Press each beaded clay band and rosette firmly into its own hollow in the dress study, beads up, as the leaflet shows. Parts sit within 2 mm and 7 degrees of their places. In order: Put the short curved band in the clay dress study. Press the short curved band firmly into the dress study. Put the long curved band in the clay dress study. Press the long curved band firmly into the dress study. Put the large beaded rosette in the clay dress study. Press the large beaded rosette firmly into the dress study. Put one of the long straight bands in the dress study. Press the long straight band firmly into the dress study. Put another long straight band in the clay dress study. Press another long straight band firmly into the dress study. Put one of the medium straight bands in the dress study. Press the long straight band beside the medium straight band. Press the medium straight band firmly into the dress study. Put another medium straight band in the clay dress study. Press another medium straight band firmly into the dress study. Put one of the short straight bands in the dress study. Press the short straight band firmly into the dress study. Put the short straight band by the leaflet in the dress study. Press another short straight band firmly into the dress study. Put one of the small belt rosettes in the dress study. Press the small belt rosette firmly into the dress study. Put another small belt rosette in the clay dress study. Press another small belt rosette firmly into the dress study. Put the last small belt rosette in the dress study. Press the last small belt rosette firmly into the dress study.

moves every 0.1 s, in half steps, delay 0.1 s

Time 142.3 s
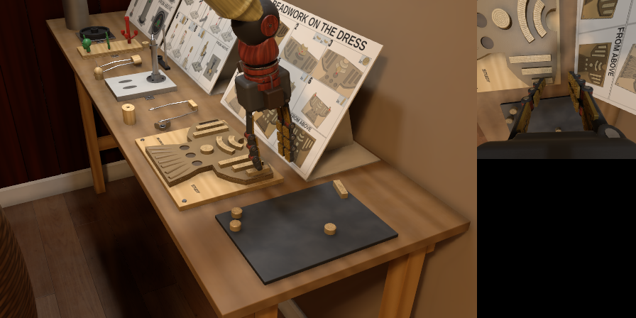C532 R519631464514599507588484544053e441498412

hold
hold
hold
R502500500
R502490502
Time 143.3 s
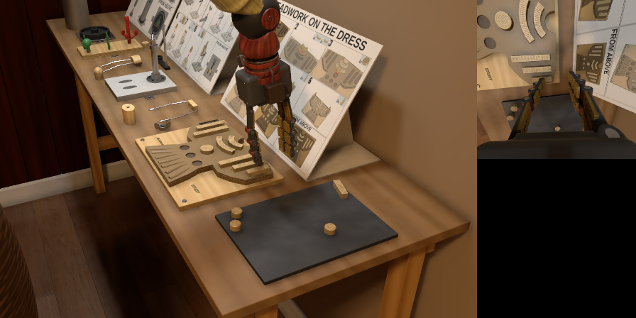C532 R519628464514599507588484544053e440497411

hold
R509490492498492500505
R522484479496480501500
R543484462492458502500
R558492447488434503500
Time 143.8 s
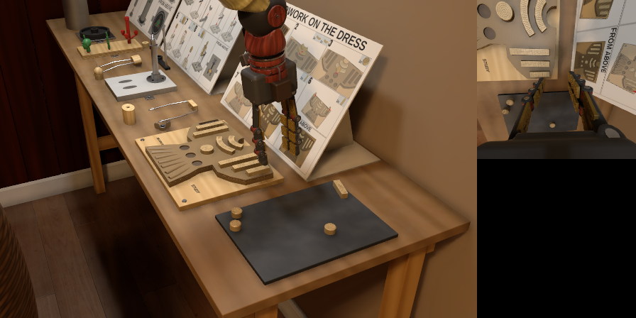C532 R521627462514599507585485550053e441496410

R568496445487418505500
R571498448487410507500
R573498458489408506500
R571498470491412506500
R569500489495424505500
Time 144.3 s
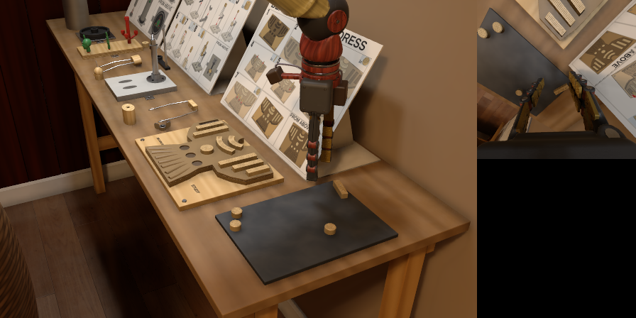C532 R541626449504600502523497597058e454503408

R562504505497440505500
R542514507497458503500
R524522505498474500500
R507520503500486498500
R500512500
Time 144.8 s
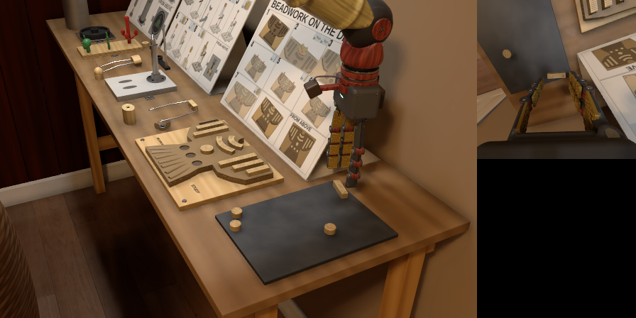C532 R554630450499600500481500598058e466515410

Re505528503
hold
hold
hold
hold
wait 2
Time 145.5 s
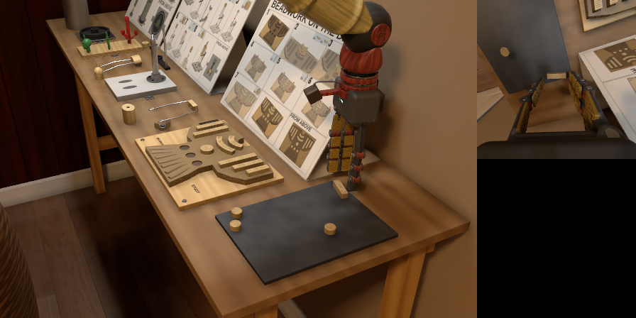C532 R554632450500600500480500598058e467517410

R494494501
hold
hold
hold
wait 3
R498504498
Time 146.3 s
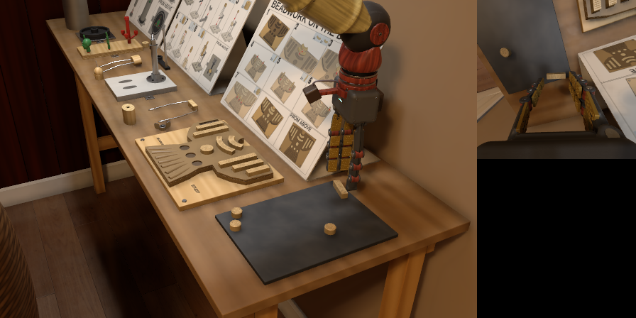C532 R554632450500600500480500598058e466517410

R500514498
R498518500
R498514500
R496510501
R496506499
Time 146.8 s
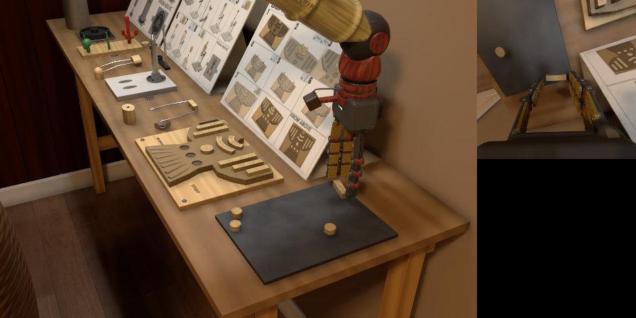C532 R554635450500600500480500598058e467519410

hold
R498498498
R498496498500500500460
R498496500500500500460
R498496500500500500460
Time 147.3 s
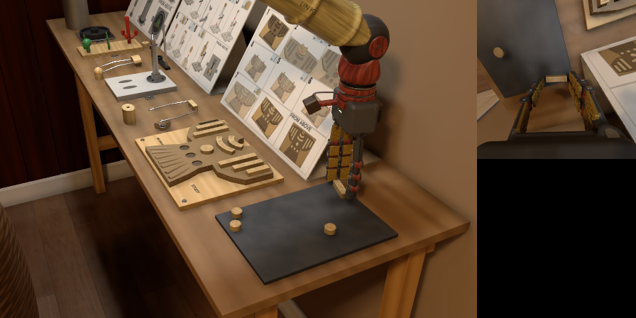C532 R554637450500600500480500598058e468520410

hold
R496496499
R496494499500500500460
R496494499500500500460
R498496500500500500490
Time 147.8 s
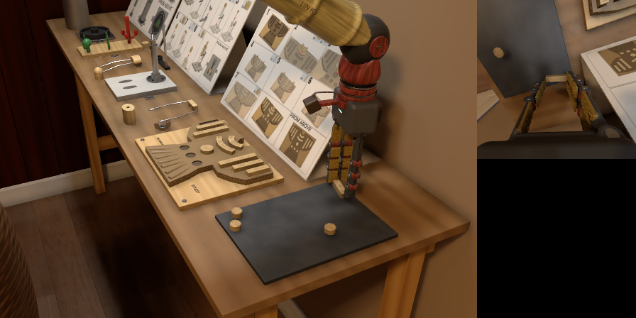C532 R554637450500600500480500598047e468520410

R498496500500500500490
R498496500500500500490
hold
R496496499
hold
hold
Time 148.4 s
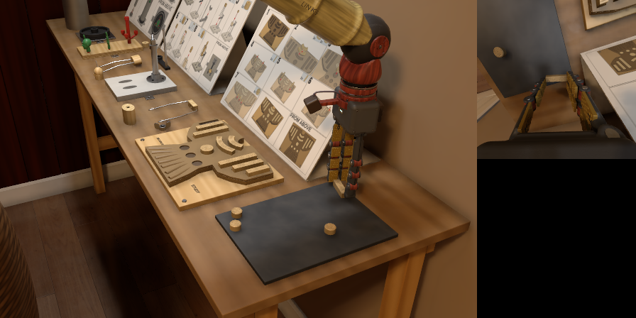C532 R554637450500600500480500598047e468521411

hold
R498478500
R494458499500496500500
R474436495500484498500e479464496
R447434493500472500500e463448490
R422452509500462500500e453450502
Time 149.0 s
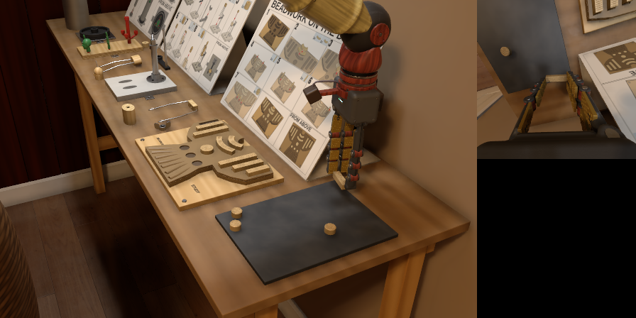C532 R553632450500600500478500598047e465515410

R409478532500454502500e454466516
R406500557498446502500
R414498576498440502500
R422496584500436502500
R424496586500434502500
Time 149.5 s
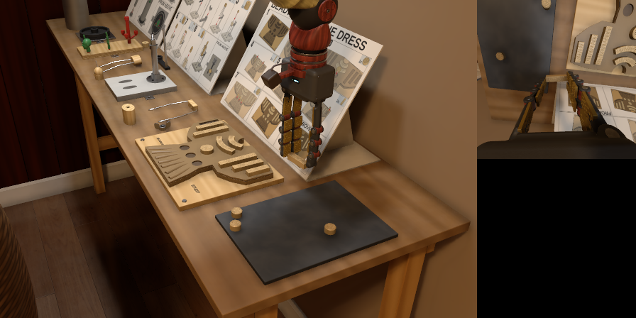C532 R533625457500600500442500581047e451504413

R424496586502432500500
R427494587502430500500
R427496587500432502500
R429496589500434502500
R431498588502436502500
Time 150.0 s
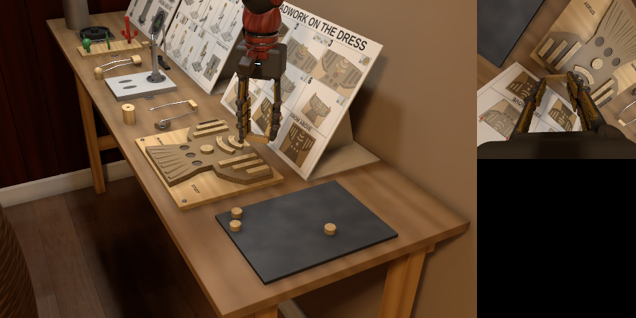C532 R512624482500600499404500527047e442502423

R431498586502438502500
R430496585502442500500
R434496582502450500500
R440500572502460502500
R450502562502468502500
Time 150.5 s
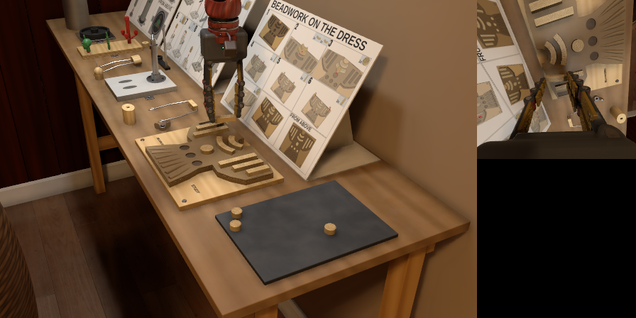C532 R493625505500600499404500473047e434503435

R463508545502478502500
R474514530500486500500
R486514513
R495512503502498500500
Re505526503
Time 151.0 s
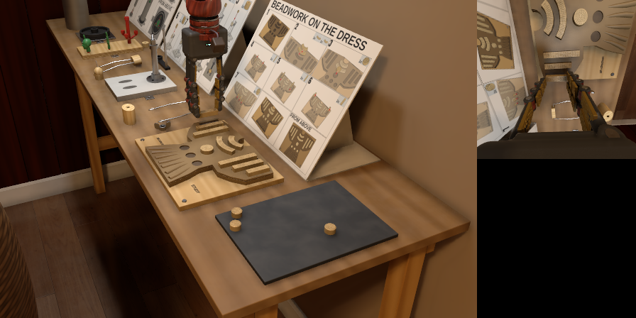C532 R484627516500600499410500456047e431507442

hold
hold
hold
hold
hold
R501496496
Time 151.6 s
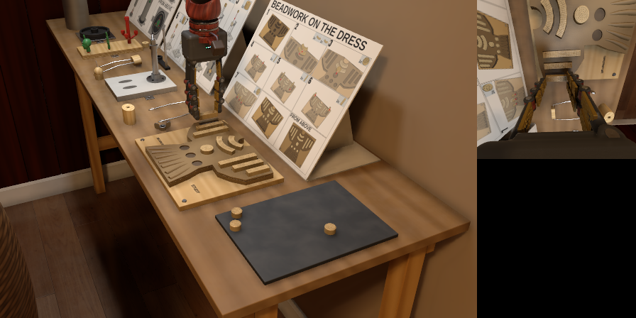C532 R484629517500600500410500456047e431508441

R503496495
R503496495
hold
hold
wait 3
R502502500500498500500
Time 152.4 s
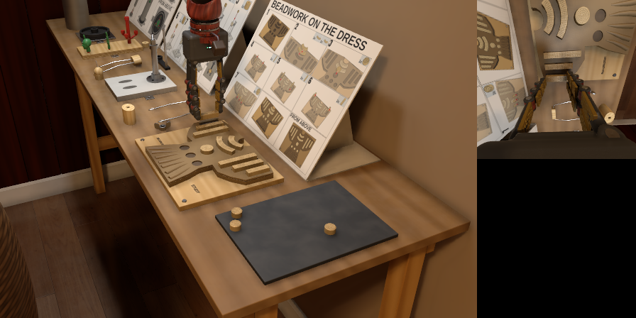C532 R484629516500600500410500456047e431508441

R502508502
R502512500
R500512498
R499508496
R499504496
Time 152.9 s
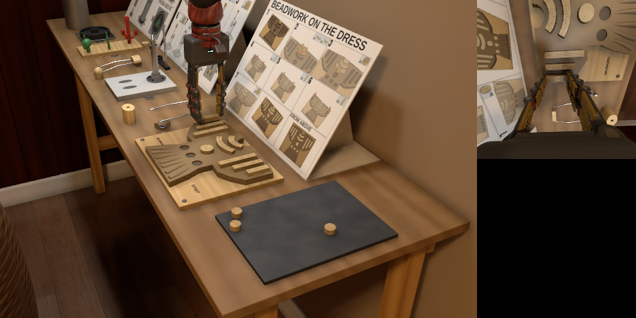C532 R485632517500600500411500455047e432510442

R499502496
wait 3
R499496496500500500510
R499496496500500500506
hold
hold
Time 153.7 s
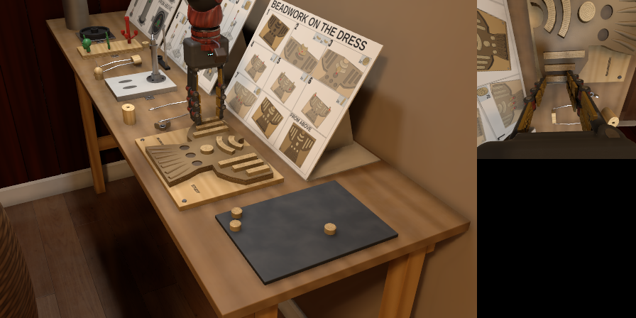C532 R485633517500600500411500455047e432511442

hold
hold
hold
R500488498
R500480498
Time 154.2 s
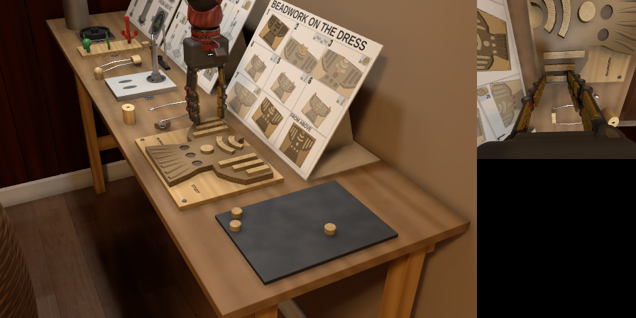C532 R485633517500600500411500455053e432511442

R497478495500500502500
R492484490497500507500
R487488486496500509500
R482490483494500511500
R480490482495500513500
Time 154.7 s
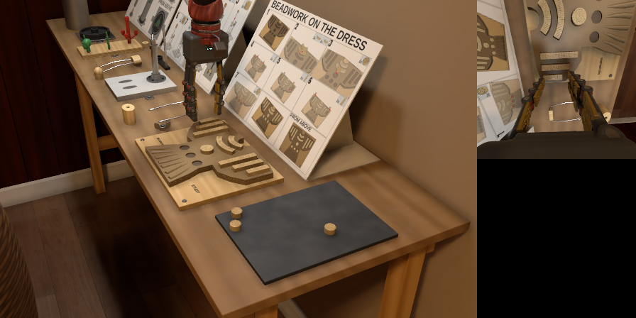C532 R483630515496600497411495455053e432509442

R480492482493500516500
R484498485494500511500
R489502488497500507500
R494504491499500504500
R499504494
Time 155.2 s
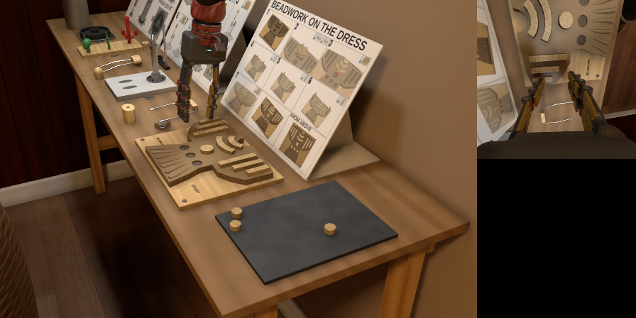C532 R479630512486599493412485456053e433510442

R501508496
R502506498
R499506496
R497508497
hold
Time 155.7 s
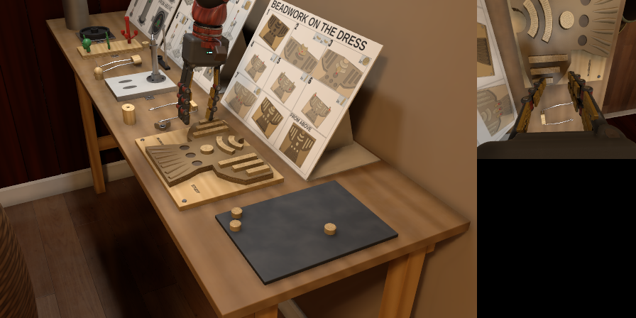C532 R479631512486599493412485456053e434511443

hold
hold
R495496495
R495486495
R497478497
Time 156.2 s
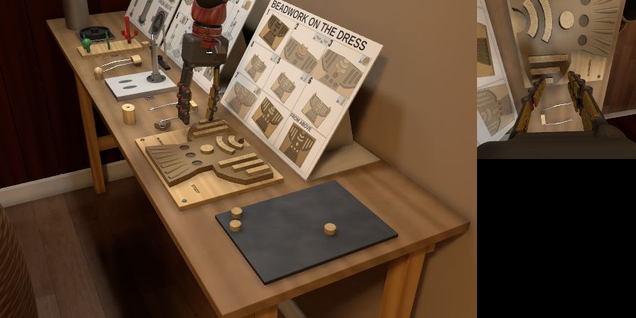C532 R479631512486599493412485456053e434511443

R500474498
R501482496
hold
hold
hold
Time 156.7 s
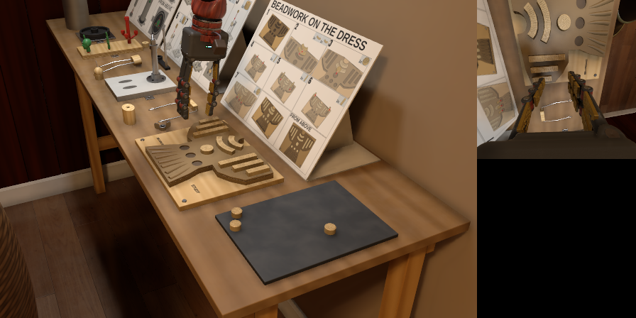C532 R479627512486599493412484456053e434509442

R509490484500500500476
R520486467
R538486439502500500500
R550490418504500499500
R559494405503500497500
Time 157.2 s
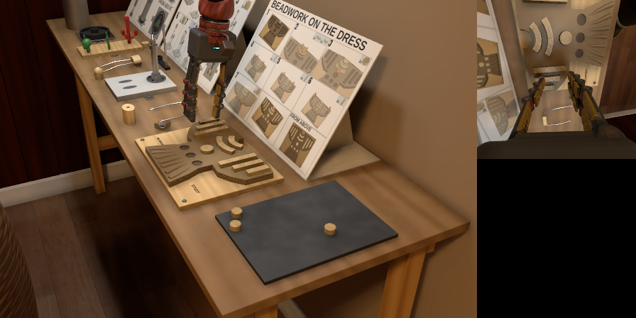C532 R485626504486599494412485456050e435506438

R563496403
R563498401502500498500
R565496402503500495500
R564496400503500495500
R563496401501500494500
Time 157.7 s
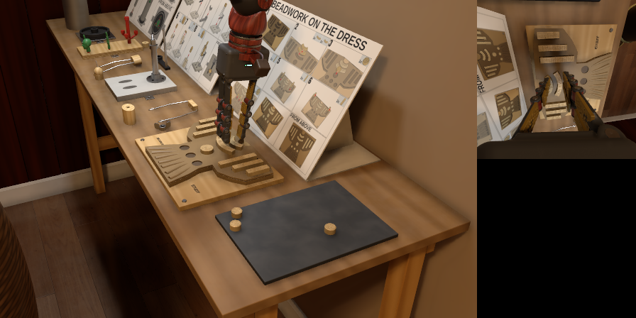C532 R500626481488599497411488455029e442500424

R563498401501500494500
R563496403503500493500
R563496403501500494500
R563496403501500494500
R563498403501500494500
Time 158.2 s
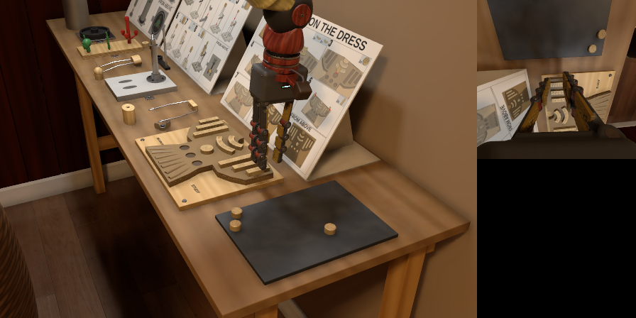C532 R519626453493600499411493455029e448498411

R563498403501500494500
R561496403498500492500
R560496407498500492500
R552500417
R544506429499500496500
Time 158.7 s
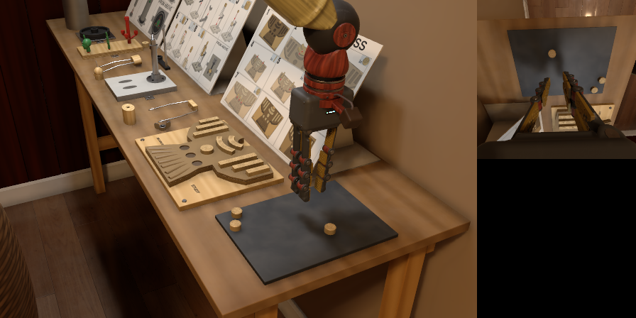C532 R536626429498600500411498455029e454498399

R532516448499500496500
R521520467
R509520484
R501514496
R496506499
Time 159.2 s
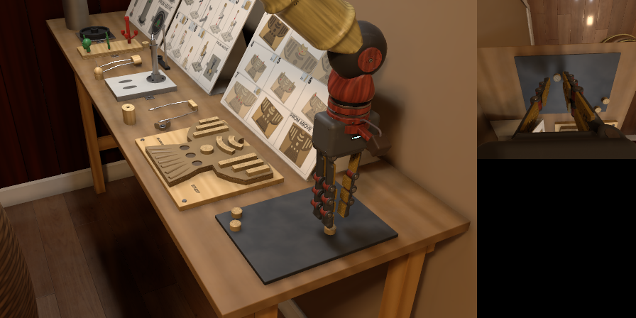C532 R543631419499600500411499455029e460502394

hold
hold
hold
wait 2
R497496503
R495496503
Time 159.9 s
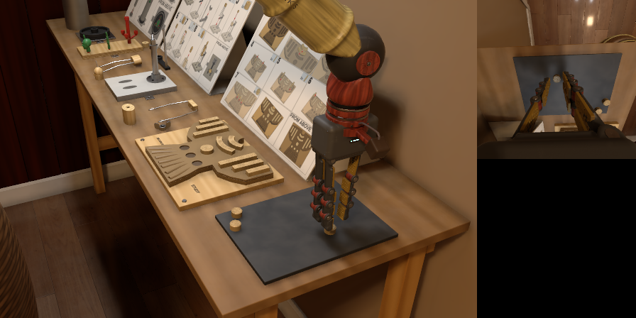C532 R543632418500600500411500455029e460503394

hold
hold
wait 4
R498506500
R498516498
R498520498
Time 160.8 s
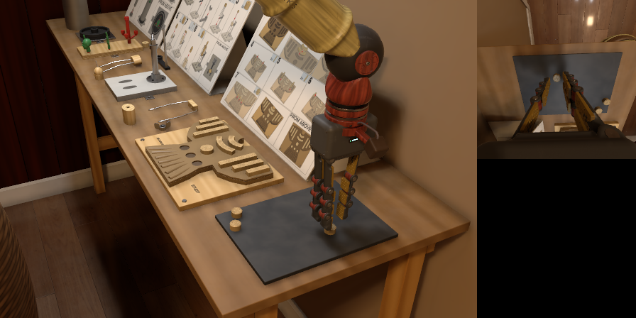C532 R543632419500600500411500455029e460503394

R498516500
R496510501
R496506499
hold
R498498500
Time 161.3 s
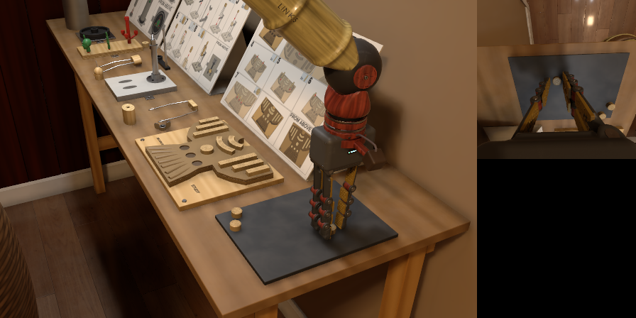C532 R543637419499600500411499455029e461505395

R498496500500500500471
Re490526500
Re489526498
hold
hold
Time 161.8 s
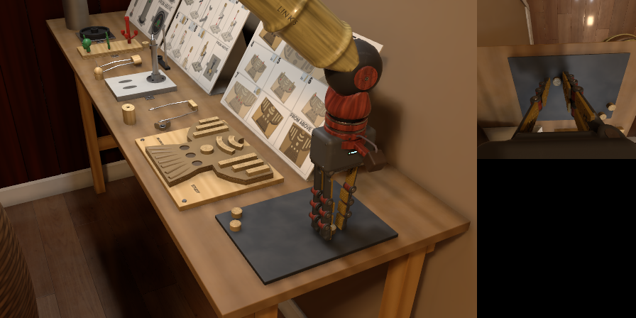C532 R543637419499600500411499455029e460507394

hold
hold
hold
hold
hold
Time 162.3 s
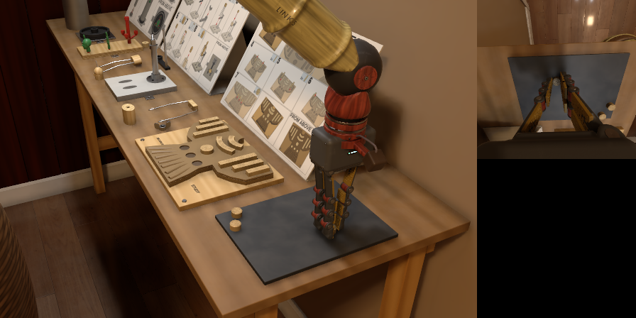C532 R543637419499600500411499455018e460508394

R496478501
R493458504
R476438520
R453438537
R430454556e454466524
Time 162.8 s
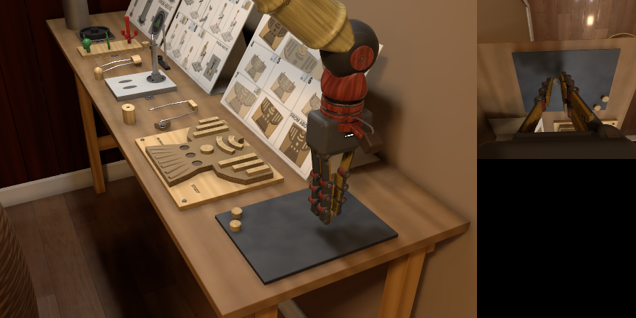C532 R540629421500600500411500455018e457503394

R418474567e453476529
R409492573e456482532
R412494574e460482531
R412498574e460486531
R412498574e460488531
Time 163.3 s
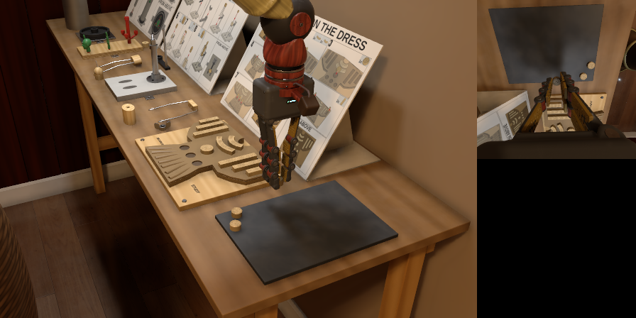C532 R521624437500600500411500455018e443494401

R412496574500500500500e458490532
R411496572
R411496572
R415498569
R425500561
